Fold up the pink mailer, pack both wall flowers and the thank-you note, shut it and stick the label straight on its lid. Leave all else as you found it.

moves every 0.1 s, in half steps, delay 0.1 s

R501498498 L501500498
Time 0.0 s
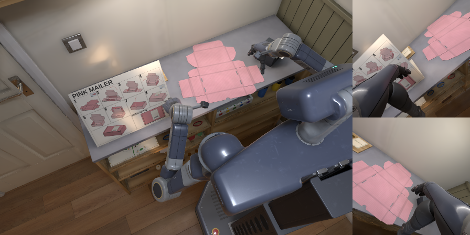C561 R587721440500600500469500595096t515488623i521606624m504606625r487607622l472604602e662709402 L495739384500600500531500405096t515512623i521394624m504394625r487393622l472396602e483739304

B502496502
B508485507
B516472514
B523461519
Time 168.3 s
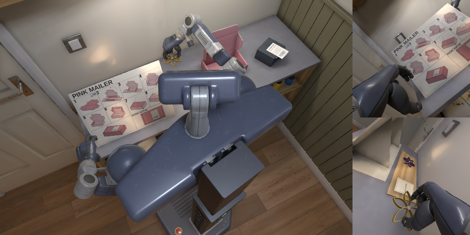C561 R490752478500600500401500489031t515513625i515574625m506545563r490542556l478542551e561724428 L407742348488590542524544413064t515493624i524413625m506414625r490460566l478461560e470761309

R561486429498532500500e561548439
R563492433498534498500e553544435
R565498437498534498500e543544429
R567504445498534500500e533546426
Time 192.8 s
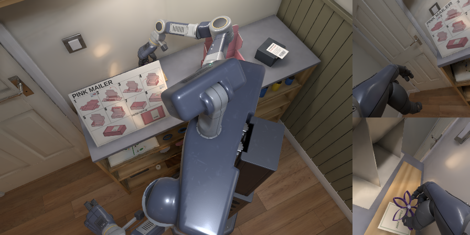C561 R456757470502600491404500472029t515517624i515576625m506545562r490543555l478542550e544684451 L420742286467590528569544442064t515493624i524413625m506414625r490460566l478461560e494760289

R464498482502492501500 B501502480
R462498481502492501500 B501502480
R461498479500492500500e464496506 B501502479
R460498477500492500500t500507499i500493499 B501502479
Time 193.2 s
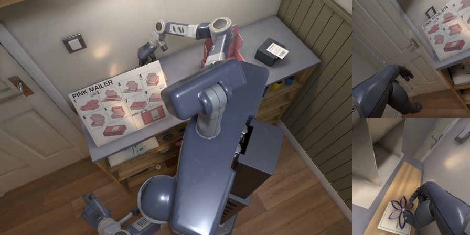C561 R456757470502600492404499471014t516526623i516566624m507545562r490543555l478542550e545685451 L417742292468590530565544438064t515493624i524413625m506414625r490460566l478461560e492760290

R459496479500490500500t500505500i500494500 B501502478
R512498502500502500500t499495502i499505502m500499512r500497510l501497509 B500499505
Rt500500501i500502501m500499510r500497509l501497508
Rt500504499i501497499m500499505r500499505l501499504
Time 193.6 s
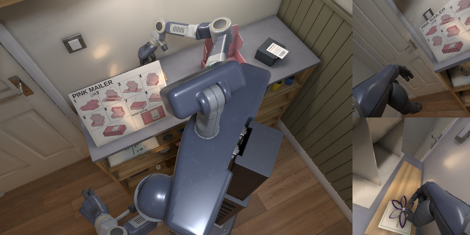C561 R456757470502600492404500472011t515528624i515565624m507543568r490541560l479540555e545685451 L416743293469590531564543437064t515493624i524413625m506414625r490460566l478461560e490760291

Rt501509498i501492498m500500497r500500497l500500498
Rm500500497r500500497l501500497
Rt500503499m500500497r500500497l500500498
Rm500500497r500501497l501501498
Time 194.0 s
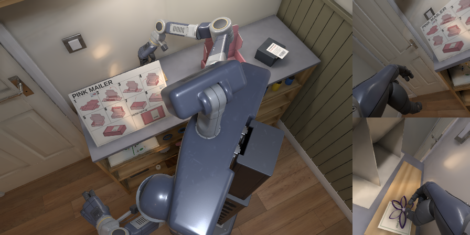C561 R456757470502600491404500472001t516535622i516559623m507543568r490541561l479539555e545685451 L417742293469590531564544437064t515493624i524413625m506414625r490460566l478461560e491760291

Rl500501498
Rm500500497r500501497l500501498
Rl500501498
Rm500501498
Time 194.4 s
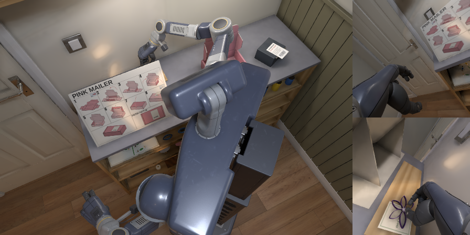C561 R457757470502600491404500472000t516536622i516558623m507543565r490542557l479541553e545685451 L417742293469590531564544437064t515493624i524413625m506414625r490460566l478461560e491760291

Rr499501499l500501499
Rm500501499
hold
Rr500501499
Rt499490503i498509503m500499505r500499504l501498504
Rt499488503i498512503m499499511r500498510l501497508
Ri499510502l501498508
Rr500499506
